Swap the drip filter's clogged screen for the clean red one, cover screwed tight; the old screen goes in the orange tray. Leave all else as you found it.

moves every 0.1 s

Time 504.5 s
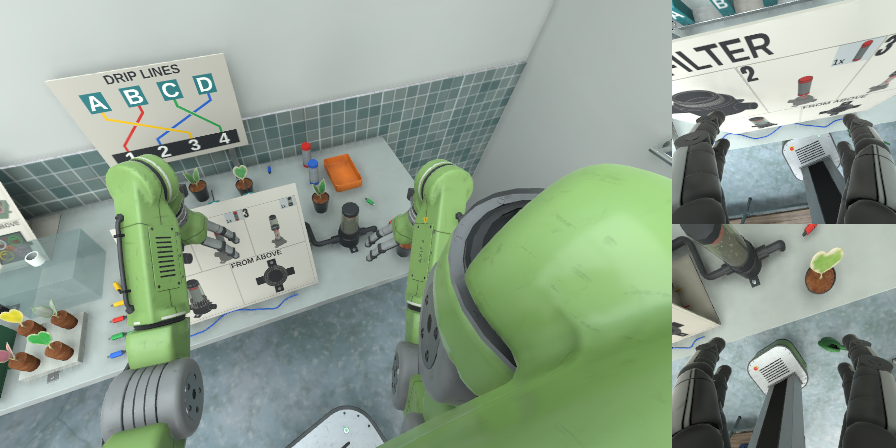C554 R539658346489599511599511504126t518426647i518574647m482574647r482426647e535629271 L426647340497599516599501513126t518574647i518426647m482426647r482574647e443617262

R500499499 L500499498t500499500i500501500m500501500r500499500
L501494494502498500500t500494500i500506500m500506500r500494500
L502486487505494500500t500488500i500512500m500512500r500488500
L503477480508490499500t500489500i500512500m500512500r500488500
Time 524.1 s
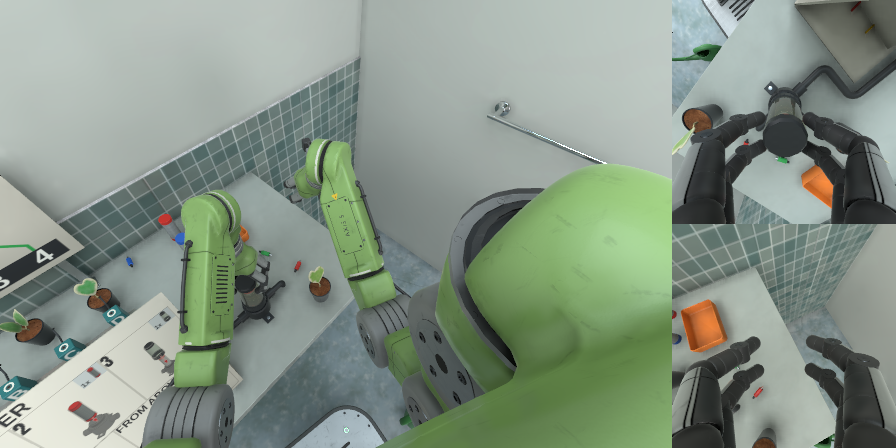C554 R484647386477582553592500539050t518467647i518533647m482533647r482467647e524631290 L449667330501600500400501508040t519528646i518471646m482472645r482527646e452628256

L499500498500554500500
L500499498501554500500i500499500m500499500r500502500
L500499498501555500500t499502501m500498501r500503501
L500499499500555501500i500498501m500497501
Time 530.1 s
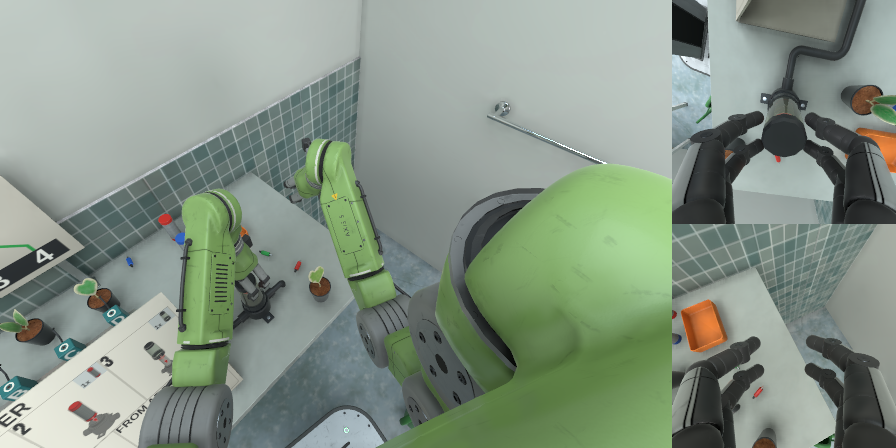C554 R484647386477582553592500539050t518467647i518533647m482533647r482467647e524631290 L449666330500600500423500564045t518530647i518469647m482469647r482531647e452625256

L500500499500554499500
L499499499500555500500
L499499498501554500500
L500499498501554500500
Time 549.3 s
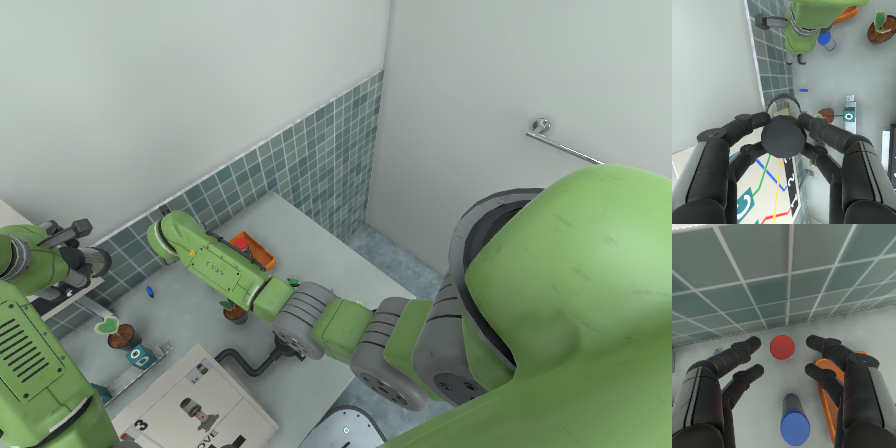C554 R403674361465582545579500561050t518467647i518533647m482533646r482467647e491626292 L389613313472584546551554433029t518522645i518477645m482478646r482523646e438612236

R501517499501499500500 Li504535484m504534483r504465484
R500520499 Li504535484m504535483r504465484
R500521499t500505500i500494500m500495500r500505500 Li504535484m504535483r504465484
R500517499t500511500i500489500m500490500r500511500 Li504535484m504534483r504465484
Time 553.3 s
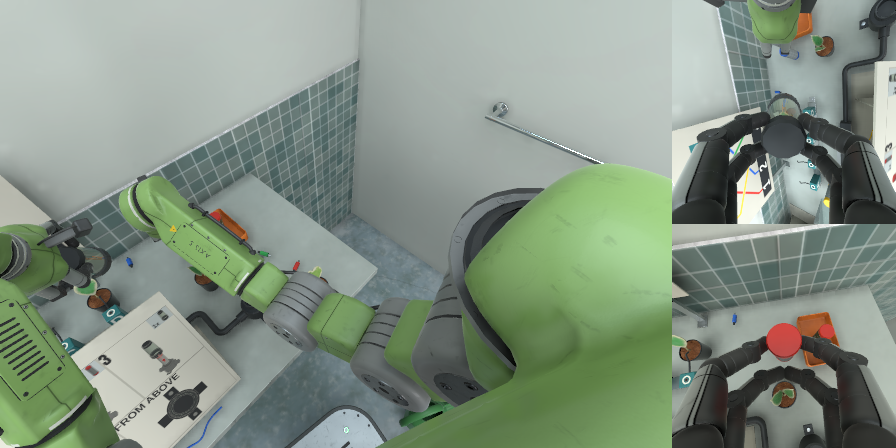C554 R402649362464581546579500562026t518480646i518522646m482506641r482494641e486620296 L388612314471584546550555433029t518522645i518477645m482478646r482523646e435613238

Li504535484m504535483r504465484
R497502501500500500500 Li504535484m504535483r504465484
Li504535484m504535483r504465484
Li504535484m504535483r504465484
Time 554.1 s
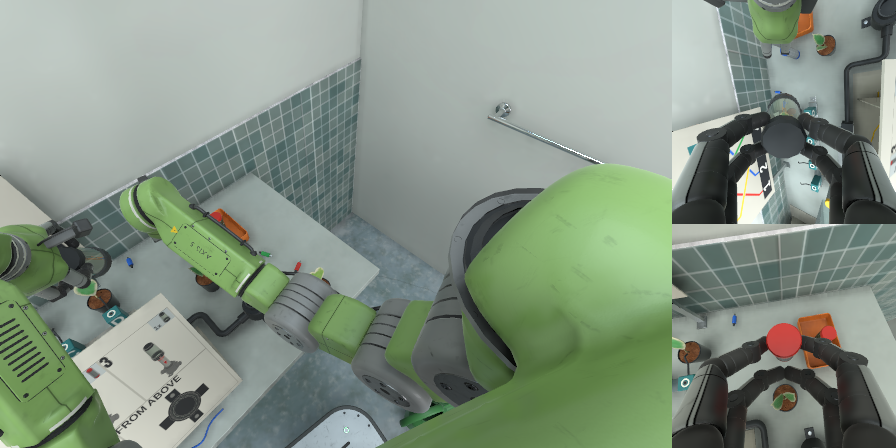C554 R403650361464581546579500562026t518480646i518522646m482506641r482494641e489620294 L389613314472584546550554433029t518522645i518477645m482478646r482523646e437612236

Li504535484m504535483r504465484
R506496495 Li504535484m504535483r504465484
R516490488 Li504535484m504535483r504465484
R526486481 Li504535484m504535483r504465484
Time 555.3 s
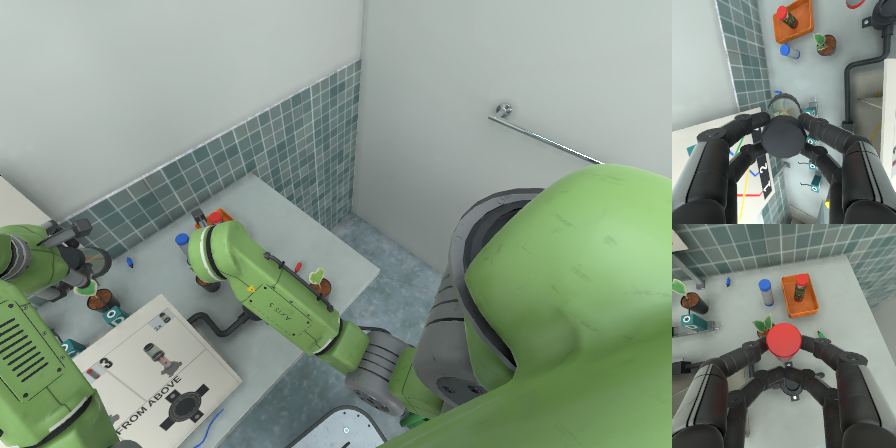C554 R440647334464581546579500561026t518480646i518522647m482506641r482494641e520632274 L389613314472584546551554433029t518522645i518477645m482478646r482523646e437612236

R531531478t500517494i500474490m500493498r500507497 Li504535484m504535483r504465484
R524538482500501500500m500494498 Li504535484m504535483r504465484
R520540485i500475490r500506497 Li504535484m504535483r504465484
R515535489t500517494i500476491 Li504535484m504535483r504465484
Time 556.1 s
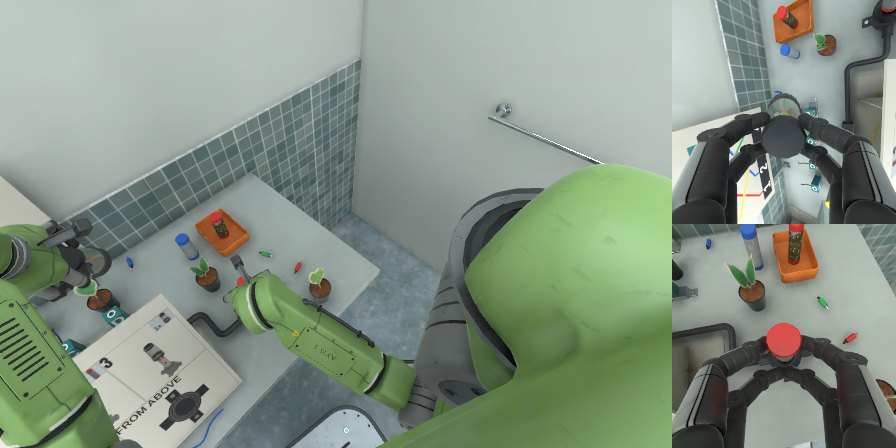C554 R451669326464581546579500561027t518479647i518522647m482506642r482494642e540639264 L389613314472584546550554433029t518522645i518477645m482478646r482523646e437612236

R501499499 Li504535484m504535483r504465484
Li504535484m504535483r504465484
Li504535484m504535483r504465484
Li504535484m503535483r504465484
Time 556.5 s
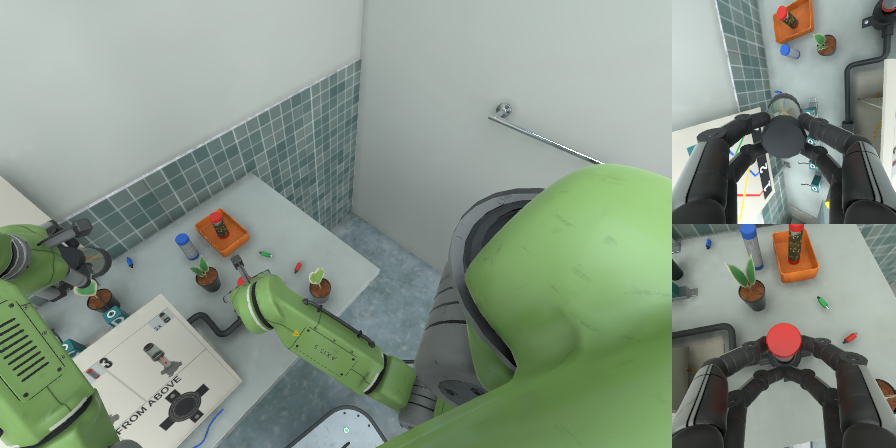C554 R451669326464581546579500561027t518479647i518522647m482506642r482494642e540639264 L389613314472584546550554433029t518522645i518477645m482478646r482523646e437612236

R501501499 Li504535484m503535483r504465484
R501503499 Li503535484m503535483r504465484
R501504499 Li503535484m503535483r503465484
R501504499 Li503535484m503535483r503465484
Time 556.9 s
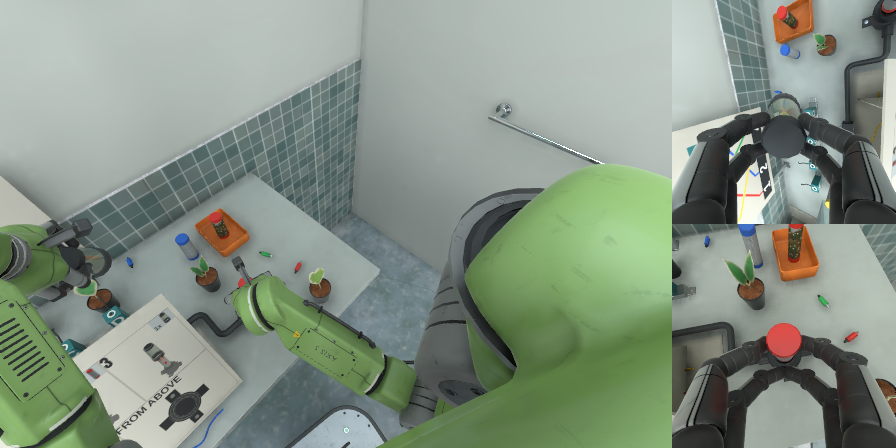C554 R452671326465581546579500561027t518479647i518522647m482506642r482494642e541639263 L389613314472584546550554433029t518522645i518477645m482478646r482523646e437612236

R500504499500500500500 Li503535484m503535483r503465484
R500504499 Li503535484m503535483r503465484
R501504499 Li503535484m503535483r503465484
R501505499 Li503535484m503535483r503465484
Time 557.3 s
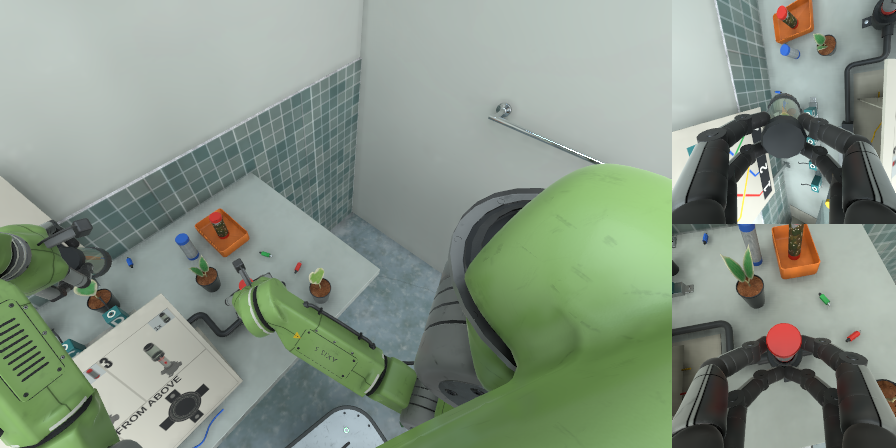C554 R451673326465581546579500561027t518479647i518522647m482506642r482494642e541639263 L389613314472584546550554433029t518522645i518477645m482478646r482523646e437612236

R501505499 Li503535484m503535483r503465484
R501504499 Li503535484m503535483r503465484
R501504499 Li503535484m503535483r503465484
R501504499 Li503535484m503535483r503465484
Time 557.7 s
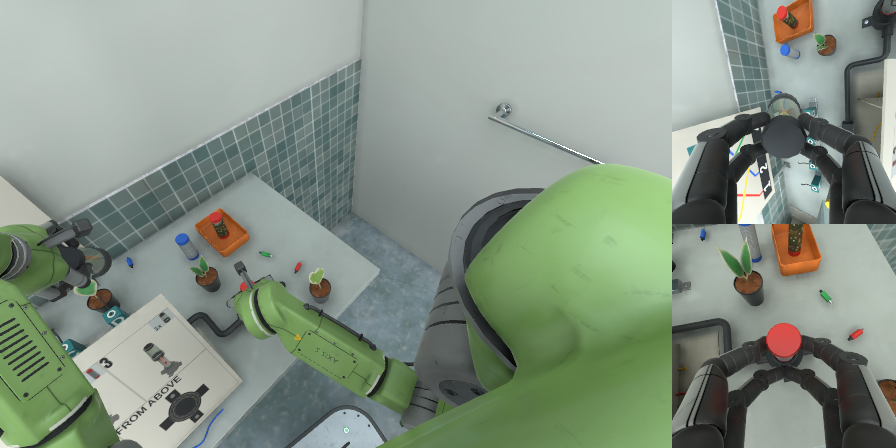C554 R452675325465581546579500561027t518479647i518522647m482506642r482494642e541639263 L389613314472584546550554433029t518522645i518477645m482478646r482523646e437612236

R500503500 Li503535484m503535483r503465484
Li503535484m503535483r503465484
R501501499 Li503535484m503535483r503465484
Li503535484m503535483r503465484
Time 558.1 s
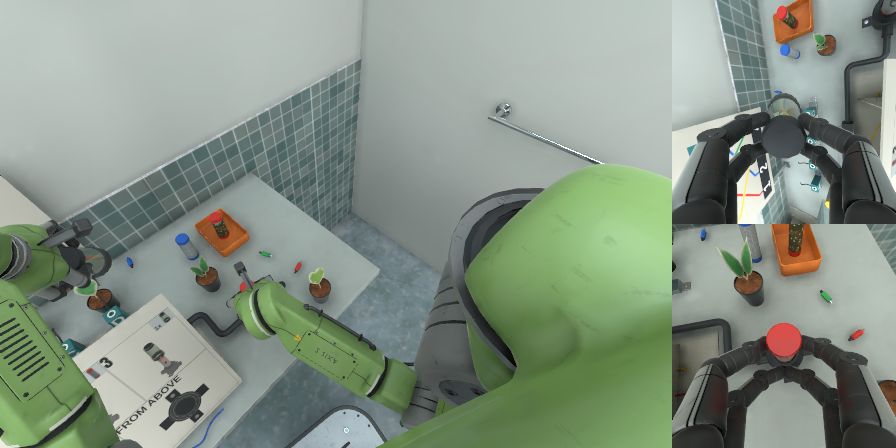C554 R451675326464581546579500561027t519479646i518522647m482506642r482494642e541640263 L389613314472584546550554433029t518522645i518477645m482478646r482523646e437612237

Li503535484m503535483r503465484
Rt500508498i500488497m500498499r500503499 Li503535484m503535483r503465484
Rt500499500i500499500m500499500r500501500 Li503535484m503535483r503465484
R501500499i500501500m500501500r500499500 Li503535484m503535483r503465484
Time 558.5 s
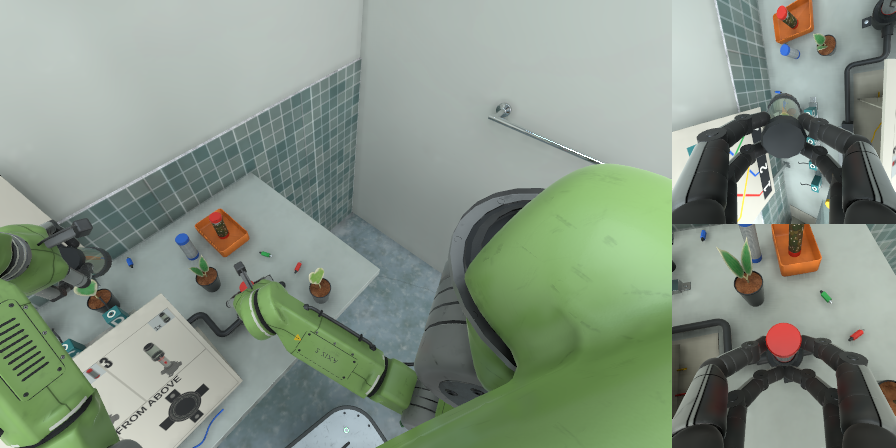C554 R451675326464581546579500561029t519478647i518523647m482507642r482493642e541640263 L389613314472584546550554433029t518522645i518477645m482478646r482523646e437612236

Rt500499500i500502500m500502500r500498500 Li503535484m503535483r503465484
Rt500499500i500502500m500502500r500498500 Li503535484m503535483r503465484
Rt500498500i500502500m500503500r500497500 Li503535484m503535483r503465484
Rt500491500i500507500m500515503r500485503 Li503535484m503535483r503465484
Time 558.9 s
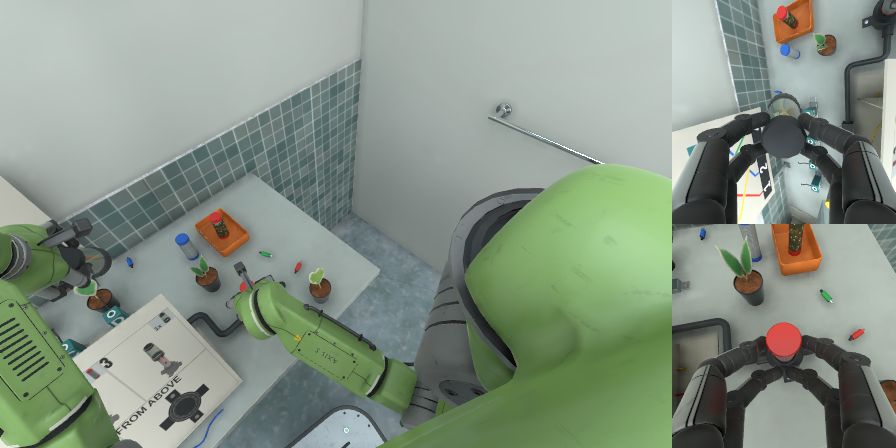C554 R451676325465581546579500561034t519476647i518525647m482510642r482490642e541639263 L389613314472584546550554433029t518522645i518477645m482478646r482523646e437612236

Rt500489500i500510500m500521504r500479504 Li503535484m503535483r503465484
R501492499t500493500i500507500m500519504r500481504 Li503535484m503535483r503465484
R501479500m500512502r500488502 Li503535484m503535483r503465484
R501467501m500506501r500494501 Li503535484m503535483r503466484
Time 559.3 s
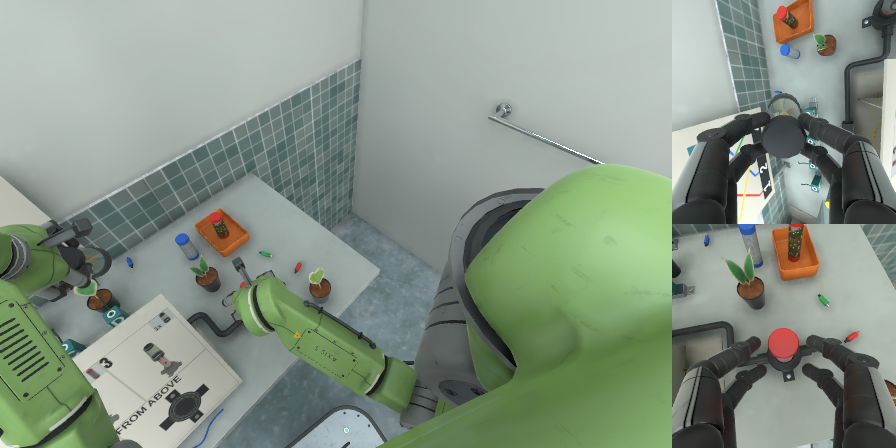C554 R452670326465581546579500561050t519467647i518533647m482530646r482470646e541639263 L389613314472584546550554433029t518522645i518477645m482478646r482523646e437612236

R501459501 Li503535484m503535483r503466484
R506460511500501500500m500502500r500498500 L507499501499501500500i503535484m503535483r503465484
R514467527500503499500 L518500505497502499500i503535484m503535483r503465484
R519473538499504499500 L530501510494503498500i503535484m503535483r503465484
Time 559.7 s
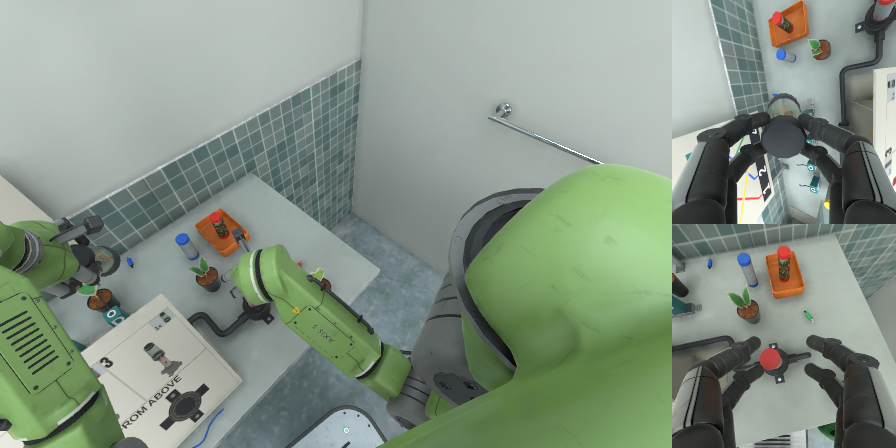C554 R456654334466582547581500559050t519467647i518533647m482532647r482468647e536636266 L394614315473586544550551430029t518522645i518477645m482478646r482523646e438612237

R521476542499505500500 L540501514492504497500i503535484m503535483r503466484
R522477544500505500500 L545501515492505496500i503535484m503535483r503466484
R523477544500504499500 L546501515491505496500i503535484m503535483r503465484
R523476544501504499500 L547502515491505496500i503535484m503535483r503465484
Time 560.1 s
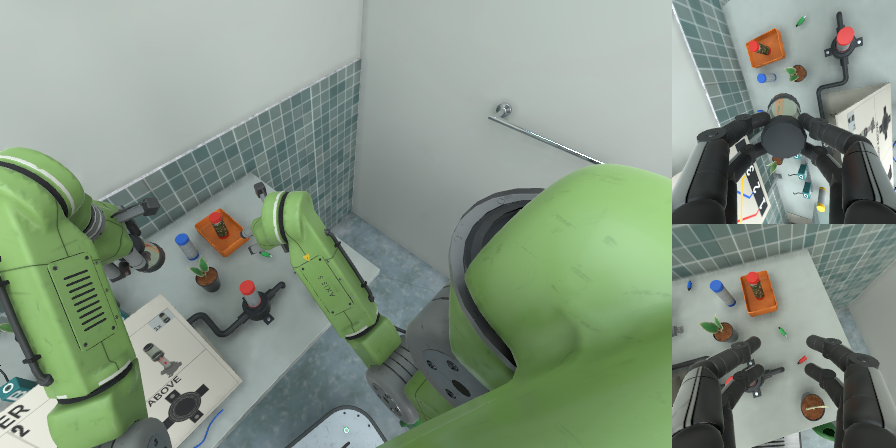C554 R465644353469582548584501554050t519467647i518533647m482533647r482467647e529633272 L414615322481592533547538420029t518522645i518477645m482478646r482523646e443605242

R521477543501505500500 L546505514491505495500i503535484m503535483r503466484
R521477542500505500500 L545511512490506495500i503535484m503535483r503466484
R521477541500505499500 L543516511489507495500i503535484m503535483r503466484
R518480536500504499500 L540522509488507494500i503535484m503535483r503466484
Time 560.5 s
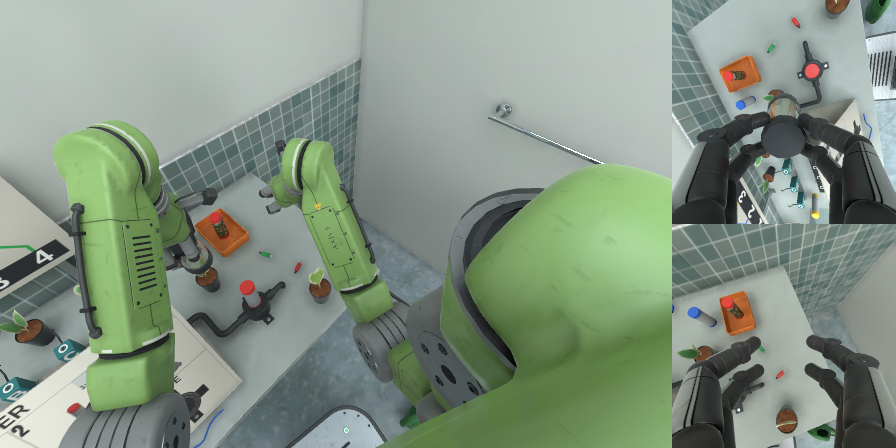C554 R474634372473582549588501548050t519467647i518533647m482533647r482467647e523628285 L433621327490598519541521411029t518522645i518477645m482478646r482523646e448600248

R514485527501503499500 L538527507487507494500i503535484m503535483r503466484
R509491515501502500500e498497508 L533531504488507494500i503535484m503535483r503466484e507496514
R503495505e498499507 L528533502490506495500i503535484m503535483r503466484e506498510
Re499501504 L519531501493505496500i503535484m503535483r503466484e504501507
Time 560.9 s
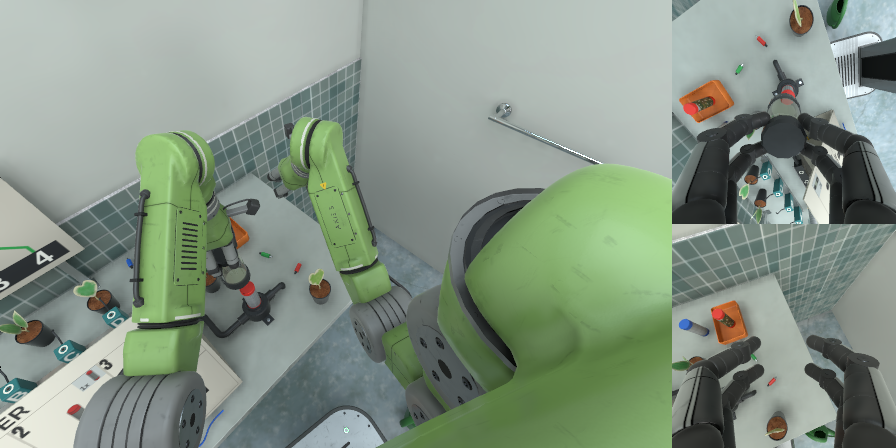C554 R477632378474582550589501546050t519467647i518533647m482533647r482467647e522626291 L447636329498600501533502406029t518522645i518477645m482478646r482523646e451598254

L509526500i503535484m503535483r503466484e501507503
L502516499i503535484m503535483r503466484e500508499
L500507498500500499500i503535484m503535483r503466484
Li503535484m503535483r503466484
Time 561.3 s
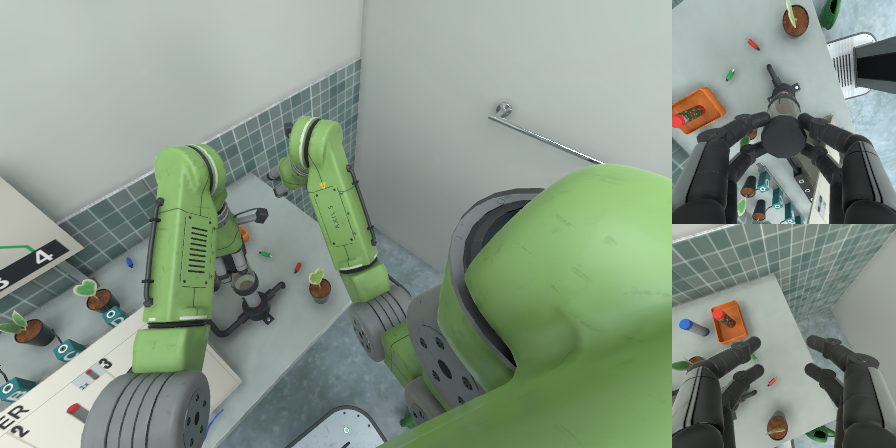C554 R477631378474582550589500546050t519467647i518533647m482533647r482467647e522626291 L449641329500600499532499405029t518522645i518477645m482478646r482523646e452599255

Li503535484m503535483r503466484
L500499498501500500500i503535484m503535483r503466484
Li503535484m503535483r503466484
Li503535484m503535483r503466484
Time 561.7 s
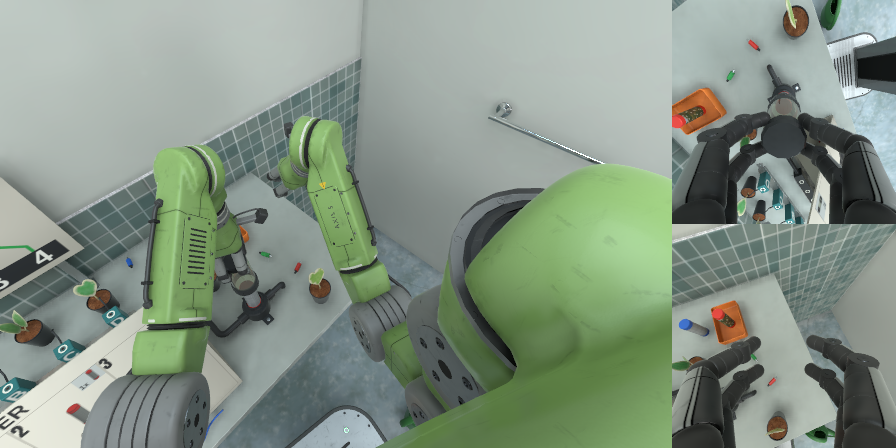C554 R477631378474582550589500546050t519467647i518533647m482533647r482467647e521626291 L449641329500600500532500405029t518522645i518477645m482478646r482523646e452599254

Li503535484m503535483r503466484
R500499498 Li503535484m503535483r503466484
R500499497 L498499498i503535484m503535483r503466484
Li503535484m503535483r503466484
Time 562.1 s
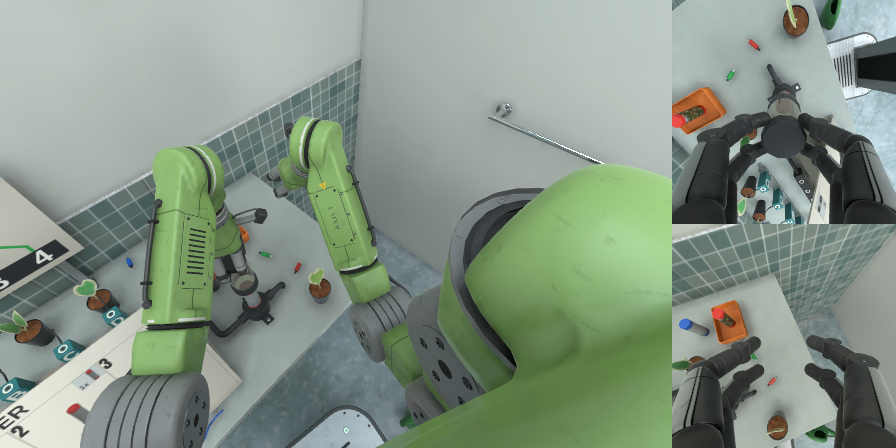C554 R477631378474582550589500546050t519467647i518533647m482533647r482467647e522626291 L448641329500600500532500405029t518522645i518477645m482478646r482523646e452599254

R499499498 Li503535484m503535483r503466484
Li503535484m503535483r503466484
Li503535484m503535483r503466484
L500501498i503535484m503535483r503466484
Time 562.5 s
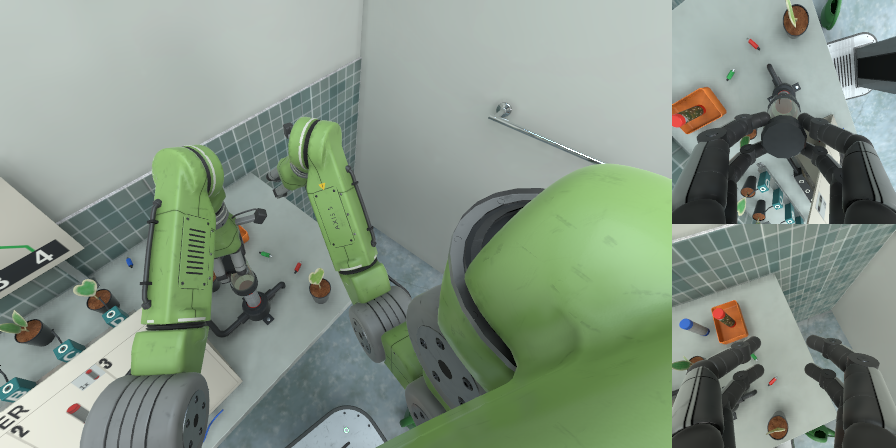C554 R477631378474582550589500546050t519467647i518533647m482533647r482467647e521626291 L448641329500600500532500405029t518522645i518477645m482478646r482523646e452599254

L501510498499500500500i503535484m503535483r503466484
L501520498499500501500i503535484m503535483r503466484
L500528499499500501500i503535484m503535483r503466484
L500533499i503535484m503535483r503466484
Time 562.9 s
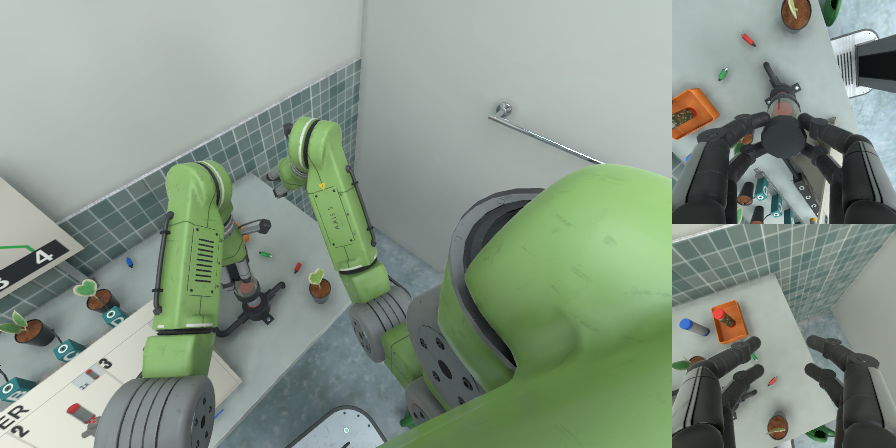C554 R477631378474582550589500546050t519467647i518533647m482533647r482467647e521626291 L449651329499600498532498405029t518522645i518477645m482478646r482523646e452604254

L500534499i503535484m503535483r503466484
L500531498i503535484m503535483r503466484
L500522498i503535484m503535483r503466484
L500513498i503535484m503535483r503466484
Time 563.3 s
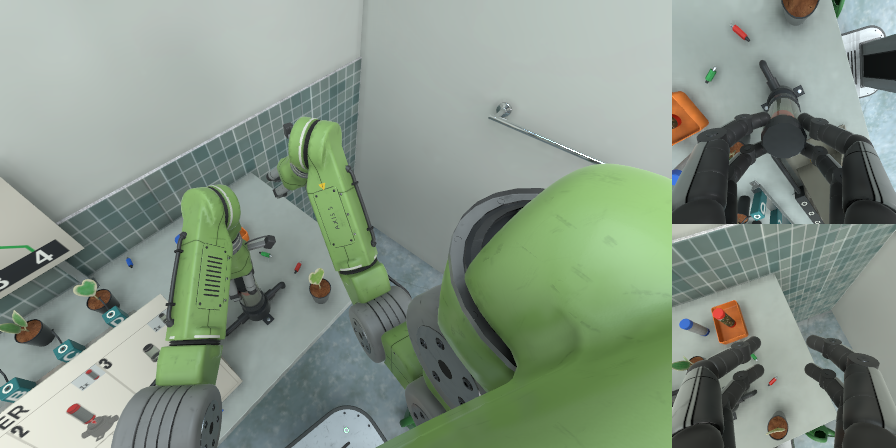C554 R477631378474582550589500546050t519467647i518533647m482533647r482467647e522626291 L449663329499600498532498405029t518522645i518477645m482478646r482523646e452612253

L500509498i503535484m503535483r503466484
L500507499i503535484m503535483r503466484
L500504499i503535484m503535483r503465484
Li503535484m503535483r503465484
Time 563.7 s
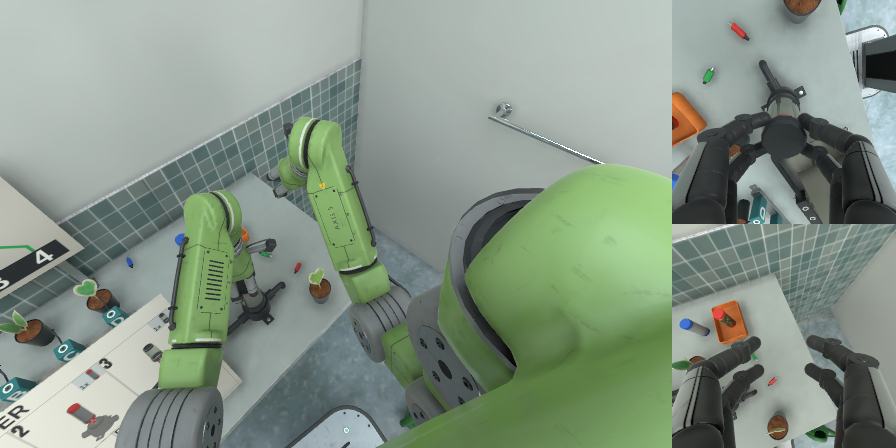C554 R477631378474582550589500546050t519467647i518533647m482533647r482467647e522626291 L449666329499600499532499405029t518522645i518477645m482478646r482523646e452614253

L500501498t500476489i503534484m503535483r503465484
Li503534484m503535483r503465484
L500501498500502500500i503534484m503535482r503465483
L500501498500511500500i503535484m503534483r503465483
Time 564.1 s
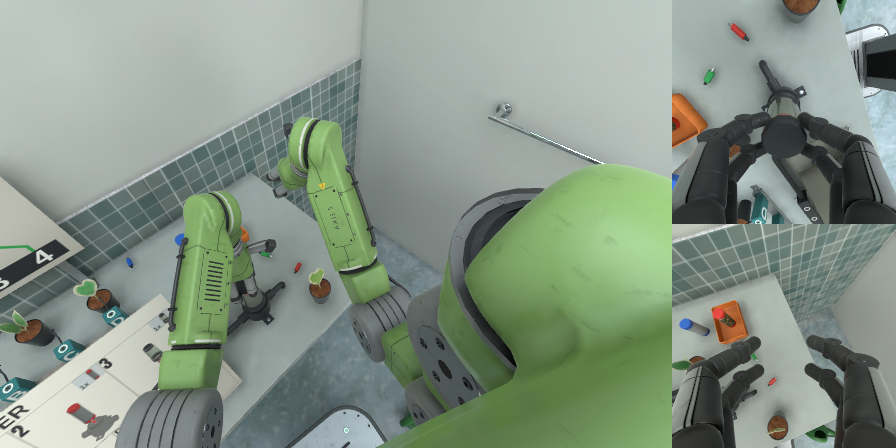C554 R477631378474582550589500546050t519467647i518533647m482533647r482467647e521626291 L448666329499600499529500404029t519522645i518477645m482478646r482523646e452614253

Re500501501 L500501498499524500500i503535484m503534483r503465483e500493501
L500501498499539500500i503535484m503534483r503465483
R500499499 L500501498500550500500i503535484m503534483r503465483
L501501498500554500500i503535484m503534483r503465483
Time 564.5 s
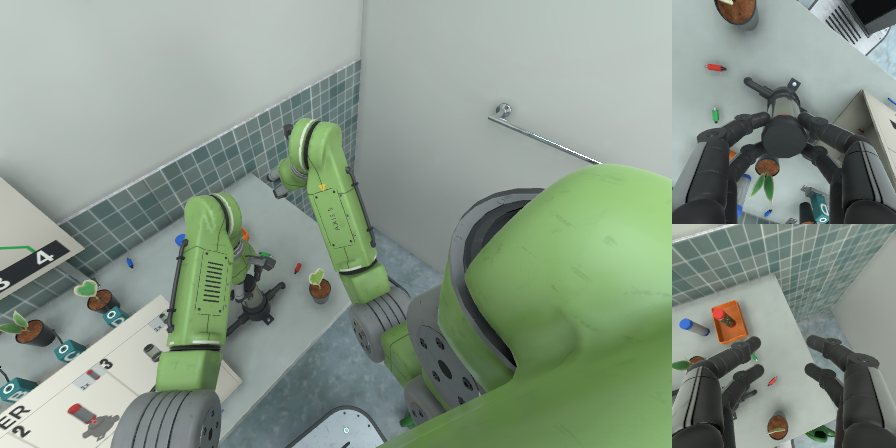C554 R477632378474582550589500546050t519467647i518533647m482533647r482467647e521627291 L448666329499600500468500405029t519522645i518477645m482478646r482523646e452612252

L500501498499555500500i503535484m503534483r503465483
L500501498499555500500i503535484m503534483r503465483
L501501498500555500500i503535484m503534483r503465483
L500501498500556500500i503535484m503534483r503465483
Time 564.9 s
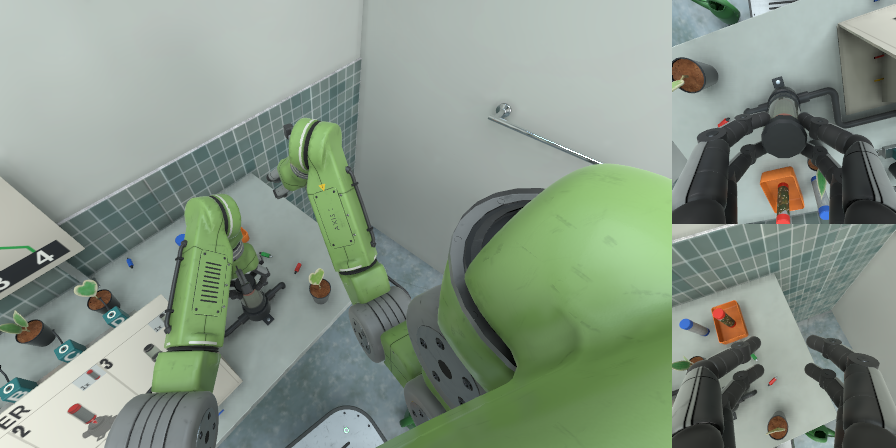C554 R477632378474582550589500546050t519467647i518533647m482533647r482467647e521626291 L449666329499600501408500460029t519522645i518477645m482478646r482523646e452610251

L500501498500556500500t498476489i503535484m503534483r503465483
L500501498500555500500i503535484m503534483r503465483
L500501498500555500500i503535484m503534483r503465483
L500501498500556500500i503535484m503534483r503465483
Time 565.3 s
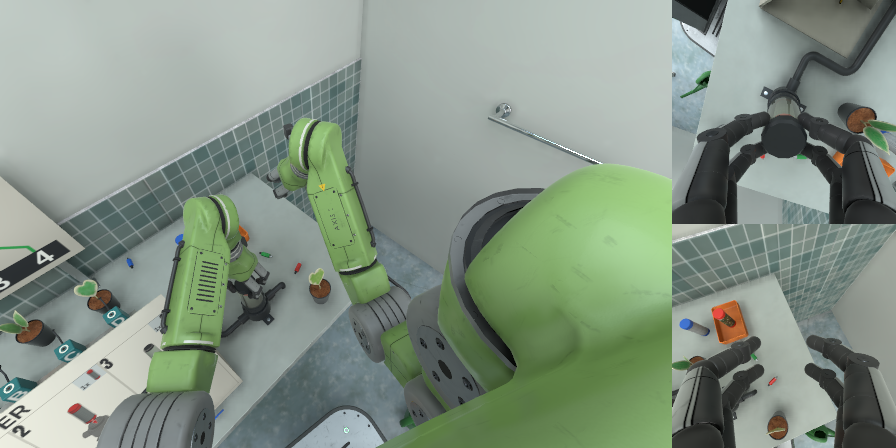C554 R477632378474582550589500546050t519467647i518533647m482533647r482467647e521626291 L449667329500600501409500541029t519522645i518477645m482478646r482523646e452607251

L501501498500555500500i503535484m503534483r503465483
L501501498500555500500i503535484m503534483r503465483
L500501498500556500500i503535484m503534483r503465483
L500501498500556500500i503535484m503534483r503465483e499498501
